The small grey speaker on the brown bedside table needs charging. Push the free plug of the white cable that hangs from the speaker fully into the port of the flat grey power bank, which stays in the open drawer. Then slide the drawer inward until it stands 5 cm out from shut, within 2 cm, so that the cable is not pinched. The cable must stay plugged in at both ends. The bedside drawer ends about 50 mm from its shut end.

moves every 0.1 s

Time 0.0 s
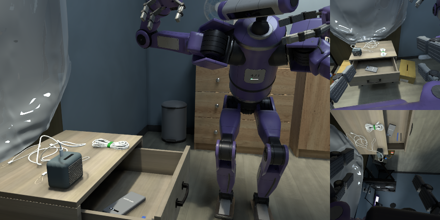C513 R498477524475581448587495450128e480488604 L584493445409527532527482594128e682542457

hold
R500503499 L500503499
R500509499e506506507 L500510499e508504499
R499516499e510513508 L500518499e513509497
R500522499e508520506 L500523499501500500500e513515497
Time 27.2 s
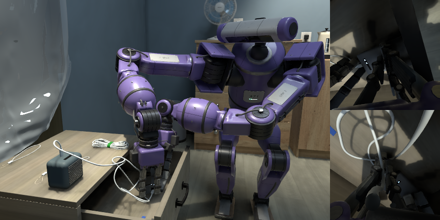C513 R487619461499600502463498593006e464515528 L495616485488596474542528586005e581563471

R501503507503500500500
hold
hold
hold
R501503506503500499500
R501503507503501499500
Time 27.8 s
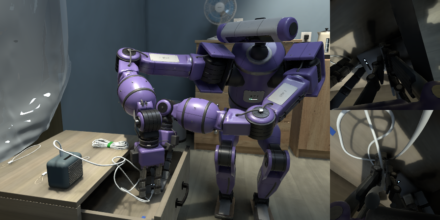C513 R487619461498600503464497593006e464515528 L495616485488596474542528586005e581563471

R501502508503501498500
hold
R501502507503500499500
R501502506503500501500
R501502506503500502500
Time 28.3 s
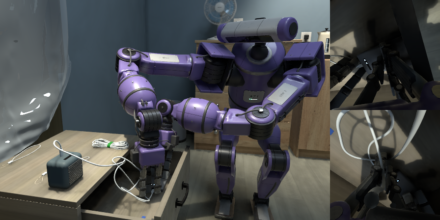C513 R487619462497600504465496593006e464515528 L495616485488596474542528586005e581563471

hold
hold
R500502505502500498500
hold
hold
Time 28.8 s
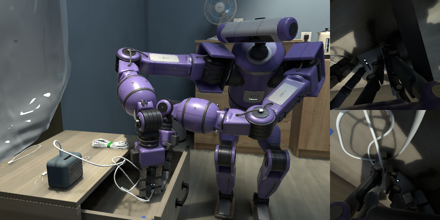C513 R487619462498600504465496593006e464515528 L495616485488596474542528586005e581563471

R501502506
R501502507
R501502507503500498500
hold
R501502508
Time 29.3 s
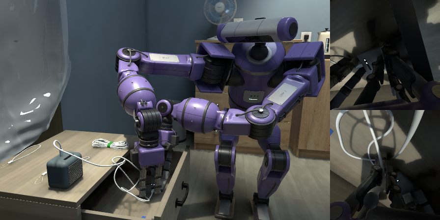C513 R487619462498600503465496594006e464515528 L495616485488596474542528586005e581563471

R501502508503500501500
hold
R501502507503499499500
hold
R501502508
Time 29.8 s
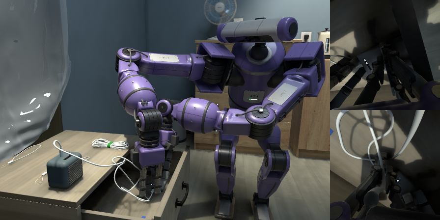C513 R487619462498600503465496594006e464515528 L495616485488596474542528586005e581563471

hold
hold
R501502505502500499500
R500501502501500500500
R500501500500500500500
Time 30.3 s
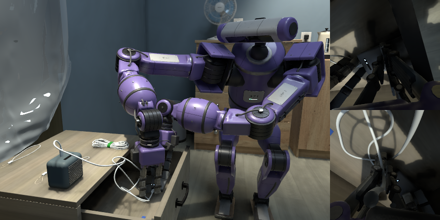C513 R487619462497600503465496594006e464515528 L495616485488596474542528586005e581563471

R499501498
hold
hold
hold
hold
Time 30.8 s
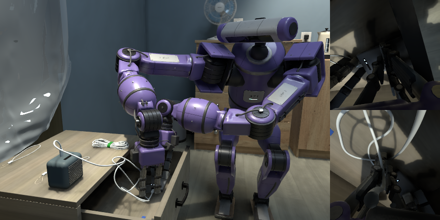C513 R487619461498600503465496594006e464515528 L495616485488596474542528586005e581563471

R499501500500500500510
R499501500500500500508
hold
hold
hold
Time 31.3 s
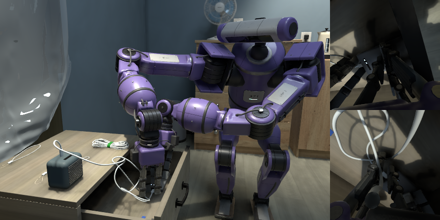C513 R487619462497600503465496594014e464515528 L495616485488596474542528586005e581563471

hold
hold
R500499499
R500495498
R499488496
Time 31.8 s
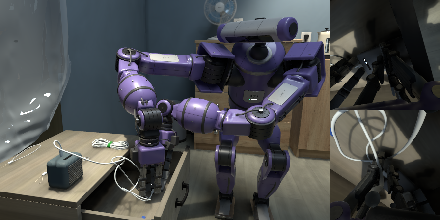C513 R487617461497600503465496594014e464515528 L495616485488596474542528586005e581563471

R498481495
R497474493499500500500
R495467492498500501500
R493460491498500502500
R492455491497500503500
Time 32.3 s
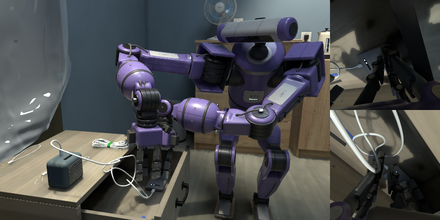C513 R484599457495600500465498594014e464510532 L495616485488596474542528586005e581563471

R491453490497500503500
R491453490497500503500
R491456491497500503500
R492459492497500502500
R494469493497500501500
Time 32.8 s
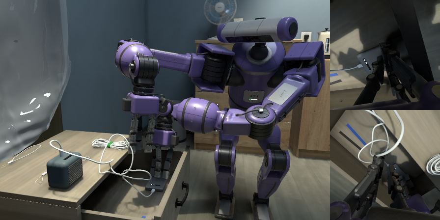C513 R480575452490599493465503594014e464506537 L495616485488596474542528586005e581563471

R496481495498500501500
R498492497
hold
hold
hold
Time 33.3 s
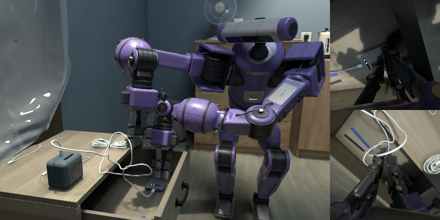C513 R479571451490599492465504594014e464505538 L495616485488596474542528586005e581563471

R496497504500500501500
R492493509499500503500
R485487517497500504500
R479482523496501505540 L501506499
R474480528496501507540 L499506496498501500500
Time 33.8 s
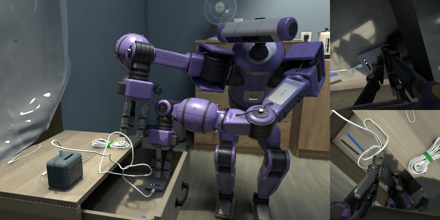C513 R472564460482598487465506594014e464503548 L495616485488596474542528586005e581563471

R471481531497500508540e503499540 L498505491498502501500
R467484532498500507540e504503541 L495505483497504501500
R465487531499501507540 L491503478497507502500
R462489532500501508528 L489502473497508503500
R462490532500501508500 L489502470496508503500
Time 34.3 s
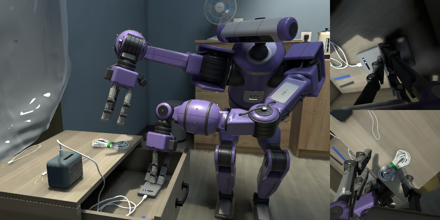C513 R453556478468594484465504594070e467503569 L491617474481594471549535580005e583561468

R462491533500501508500e510502533 L488502470495509503500
R462491532501501508500e510503531 L487502471495509503500
R464492529501501507500e510501526 L486502471496510503500
R469493526500501506500e510500523 L485502472496510504500
R477495519500500505500e508501518 L484502472495510504500
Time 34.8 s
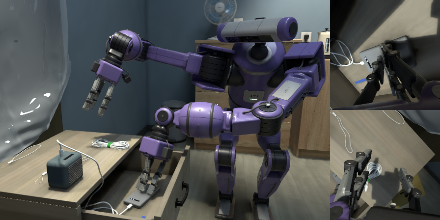C513 R434552494457589485466499594070e472504585 L483617459470590467560544567005e584557464

R486497512500500503500 L483502472495510504500
R493499505 L483502474496509504500
L484502476497508504500
L485501480497507504500
L487501483497506503500
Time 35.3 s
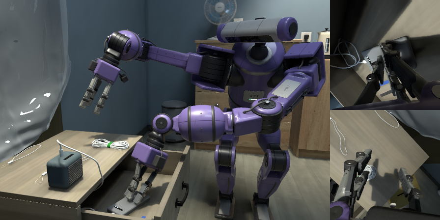C513 R432551496455588485466499594070e474504588 L475617447460585467566552554005e583555464

R500500500 L490501489498505502500
L494502493499503502500
L497502497
hold
hold
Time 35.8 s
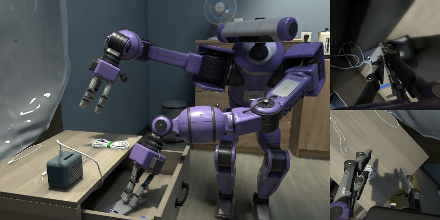C513 R432551496455588485466499594070e474504588 L472616444457584467567554551006e583555465

L500500500
L501497501
L502490502
L504483504
L507475505
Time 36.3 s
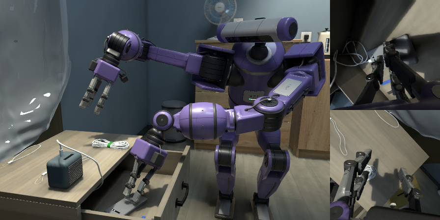C513 R432551496455588485466499594070e474504588 L474611445457584467566555551007e584553462

L510470507
L512465507502499500500
L514462506504498501500
L516459503507495501500e513489486
L518458501510492502500
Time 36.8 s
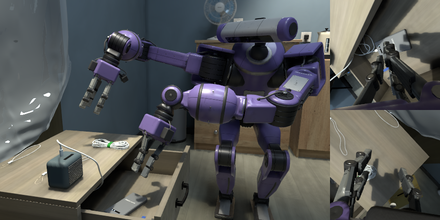C513 R432551496455588485466499594070e474504588 L481590448456585471562552559007e591547454

L522463499513491502500
L527470499515490503500
L533482500515489503500
L538492501515489503500
L542498502515489503500
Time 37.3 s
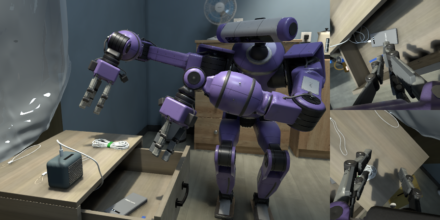C513 R432551496455588485466499594070e474504588 L499579448455588486546536581007e604547446

L544502502515489503500
L545504503515489503500
L544505503515489502500
L541508503514490502500
L537512502512492502500
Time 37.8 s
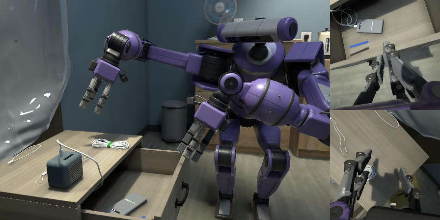C513 R432551496455588485466499594070e474504588 L522581450451587499526516595007e627559442

L529521501509494502500
L519529500506496501500
L511534500
L506532500
L504524500
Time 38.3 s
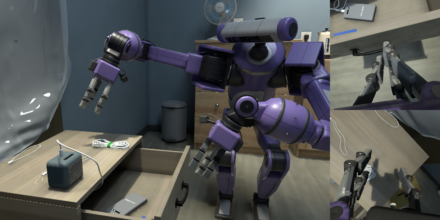C513 R432551496455588485466499594070e474504588 L530597450450586503522509597007e641570445

L502515499
L501507500
L500502500
hold
hold
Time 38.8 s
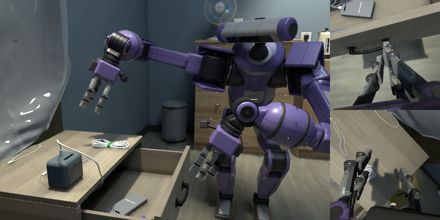C513 R432551496455588485466499594070e474504588 L530600450450587503522509597007e642571446

L497500501
L493500502
L488500503
L483499504
L478499505
